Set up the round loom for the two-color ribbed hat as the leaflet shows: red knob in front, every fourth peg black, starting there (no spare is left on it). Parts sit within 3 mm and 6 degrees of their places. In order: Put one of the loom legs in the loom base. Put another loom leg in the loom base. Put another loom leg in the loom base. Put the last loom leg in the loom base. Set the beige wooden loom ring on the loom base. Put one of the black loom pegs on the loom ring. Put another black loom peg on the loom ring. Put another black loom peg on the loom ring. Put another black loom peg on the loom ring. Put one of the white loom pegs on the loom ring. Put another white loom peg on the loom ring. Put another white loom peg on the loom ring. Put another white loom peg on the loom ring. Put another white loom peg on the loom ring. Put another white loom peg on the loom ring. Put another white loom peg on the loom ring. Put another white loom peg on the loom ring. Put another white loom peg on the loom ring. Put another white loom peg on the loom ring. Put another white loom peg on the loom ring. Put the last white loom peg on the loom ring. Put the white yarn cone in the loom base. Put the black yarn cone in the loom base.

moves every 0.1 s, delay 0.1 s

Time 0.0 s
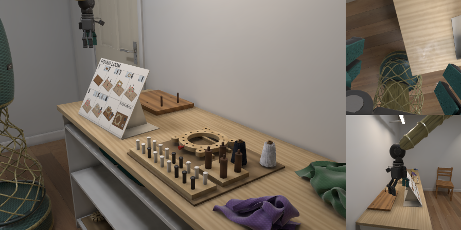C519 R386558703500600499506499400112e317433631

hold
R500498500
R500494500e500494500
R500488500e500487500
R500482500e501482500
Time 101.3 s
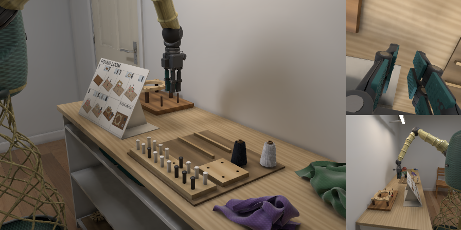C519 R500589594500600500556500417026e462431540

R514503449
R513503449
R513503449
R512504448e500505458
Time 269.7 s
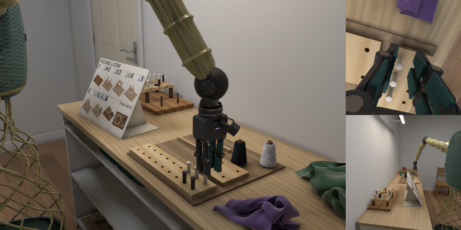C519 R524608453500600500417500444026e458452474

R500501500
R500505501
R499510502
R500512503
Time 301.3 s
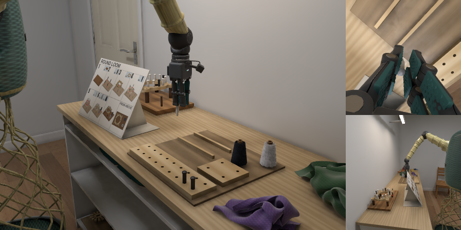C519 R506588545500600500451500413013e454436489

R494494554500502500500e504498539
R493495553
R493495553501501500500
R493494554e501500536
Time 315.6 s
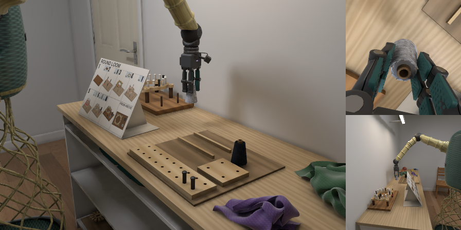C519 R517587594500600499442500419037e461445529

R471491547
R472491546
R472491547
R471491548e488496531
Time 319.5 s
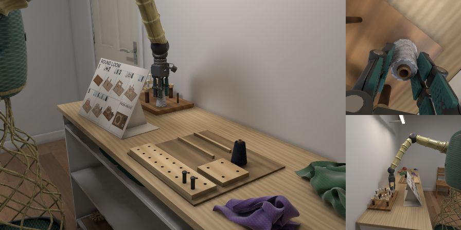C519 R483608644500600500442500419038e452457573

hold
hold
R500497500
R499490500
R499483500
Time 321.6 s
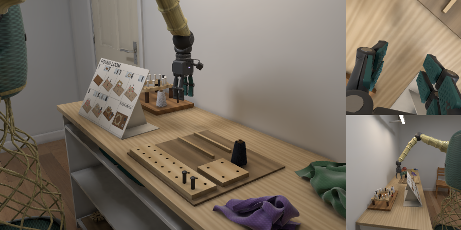C519 R511594584500600501442501419058e462445523

R524501451e503506464
R523501451e503507464
R523501452e502508464
R523501452e501510466
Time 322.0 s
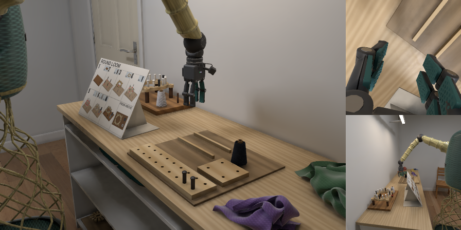C519 R521594563500600501442501419058e463447506

R523501451e500510466
R523500452e500511467
R523501452e499512468
R523501452e499513470
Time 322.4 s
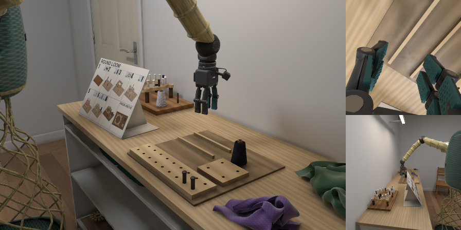C519 R531595541500600501442501419058e463452491

R523501452e498514470
R523501452e498515472
R523501452e498515476
R522501454e499515479
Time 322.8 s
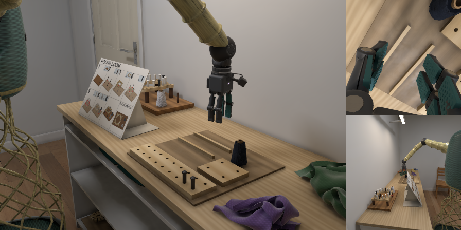C519 R542595520500600501442501419058e462458477

R519501459499500500500e499514482
R517500465e499513485
R513502473e500512490
R510504479e501511493
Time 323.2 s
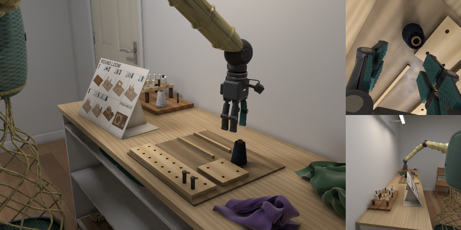C519 R550596501499600500442500419058e461465468

R506506487
R503507494
R501504499
hold
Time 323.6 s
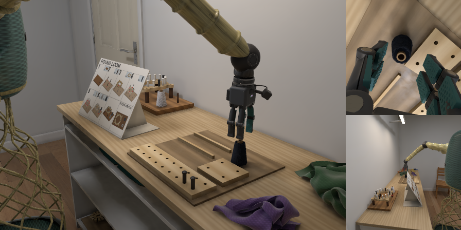C519 R554599494500600500442500419058e461469466

hold
hold
hold
hold
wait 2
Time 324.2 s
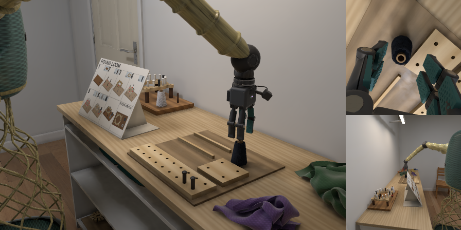C519 R554599494500600500442500419058e461469467

R499508502
R499516502
R500522502
R500523502
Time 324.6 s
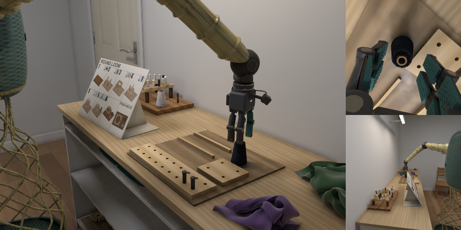C519 R554604495500600500442500419058e462471468

R499520502
R499515502
R499508501
hold
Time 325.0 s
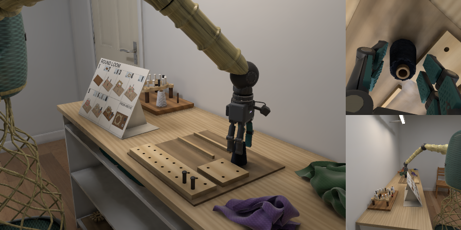C519 R554612495499600500442500419058e465477470

hold
R499499501500500500471
hold
R500499501
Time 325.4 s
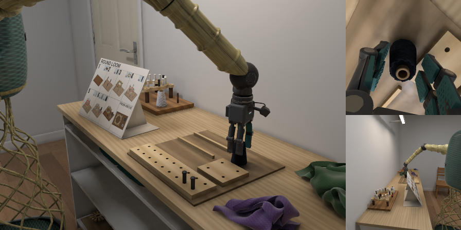C519 R554612496500600500442500419044e465477470

hold
hold
hold
R499490502e496495494
R498480507
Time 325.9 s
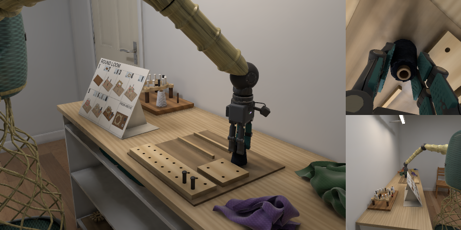C519 R554612496500600500442500419037e465477470

R493477521
R488480537
R486485548
R485489552e503484525
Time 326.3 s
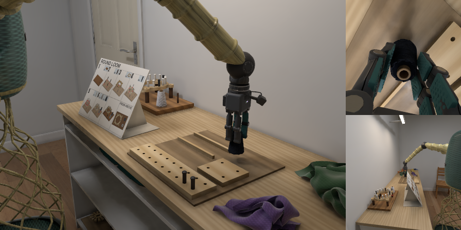C519 R551604504500600500442500419037e464470472

R485491551e503487525
R486491550e503487527
R485491551e502486529
R485491552e502488530
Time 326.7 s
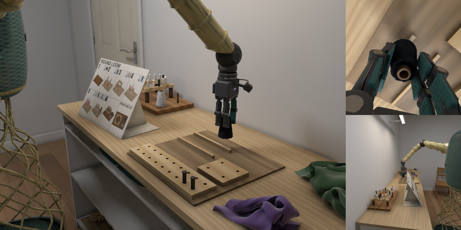C519 R545600526500600500442500419037e465463484

R485491551e502490530
R485491551e501490531
R485491551e500490532
R485491551e500492531
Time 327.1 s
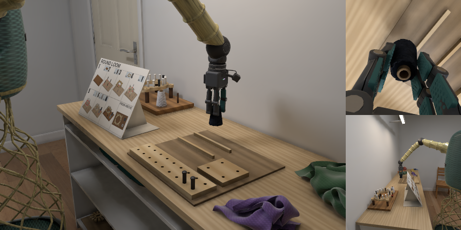C519 R539596549500600500441500419037e466458498

R485491551
R485491551
R485491551
R485491551e497495533
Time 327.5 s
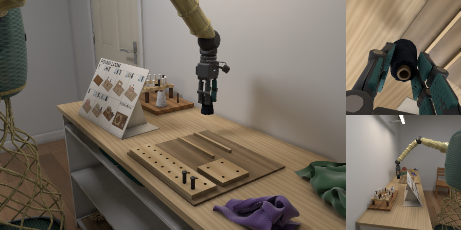C519 R533593571500600500442500419037e466454513

R486491551e497498531
R486492550e496498532
R485492550e495498534
R485491552e494499534
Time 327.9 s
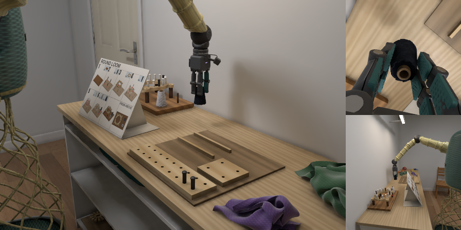C519 R527589593500600500442499419037e465452528

R485491551e493500534
R485492550e493502533
R486492550e492502533
R485492551e491503534
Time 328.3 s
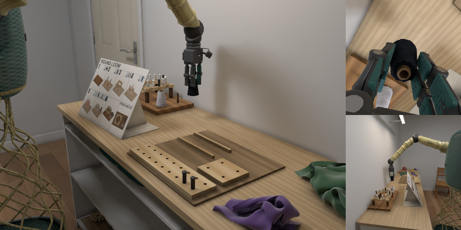C519 R521586616500600500442500419037e462452544

R485491552e491505533
R485491551e490506533
R486492549e490507533
R487494546e490509531
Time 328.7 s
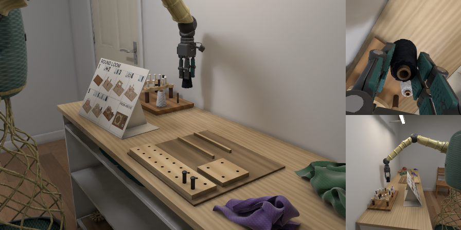C519 R514582639500600500442499419037e458454559

R490501535e493511525
R493506522e496510517
R497505509e499505506
hold
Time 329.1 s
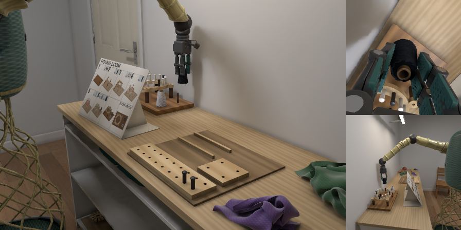C519 R510582654500600499442499419037e455459570

hold
hold
R493506503
R487513506
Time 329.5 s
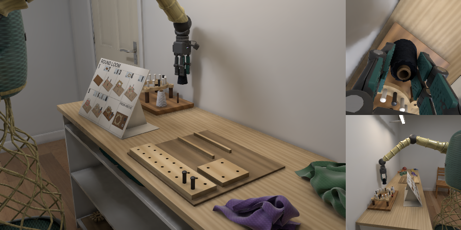C519 R510583655500600500442500419037e455459570

R485518507
R487519506
R492518504
R498516502
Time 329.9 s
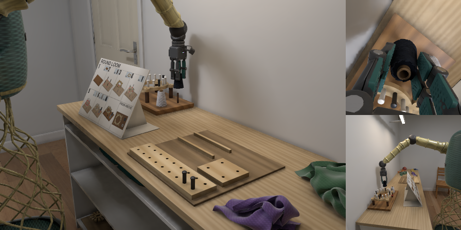C519 R504590657500600500442500419037e454461574

R500513500
R500512499
R500515499e503511501
R500520500e504516503
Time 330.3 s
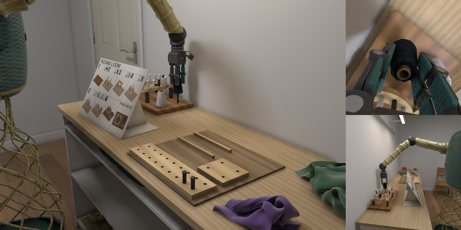C519 R504596658500600500442500419037e454465576

R500523500e503516503
R500521500e502514503
R499516500e502512503
R500509500
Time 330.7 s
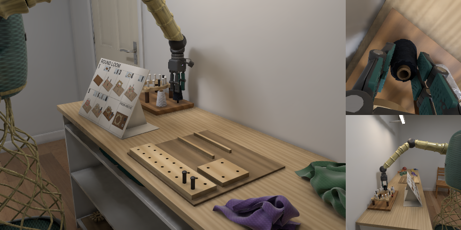C519 R504606658499600500442500419037e456472577

R499504500
R499502500
hold
hold
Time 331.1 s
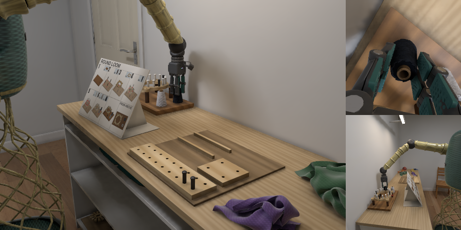C519 R504608658500600500442500419037e456474578

R500500500500500500512
hold
hold
R499500500
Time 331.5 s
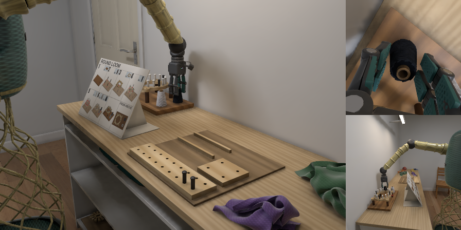C519 R504608658500600500442500419050e456474578

R499495500
R500487500
R500480500
R500477500
